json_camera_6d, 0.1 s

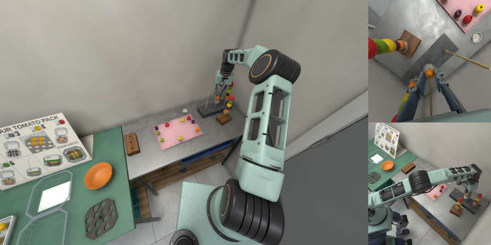R 242 -190 867, 1 54 84, -99 -11 8, 26. Camera 716, 0 -61 -79
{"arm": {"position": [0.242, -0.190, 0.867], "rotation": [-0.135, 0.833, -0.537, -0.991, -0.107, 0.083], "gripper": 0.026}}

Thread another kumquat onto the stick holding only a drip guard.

{"arm": {"position": [0.241, -0.177, 0.883], "rotation": [-0.135, 0.837, -0.530, -0.991, -0.108, 0.082], "gripper": 0.037}}
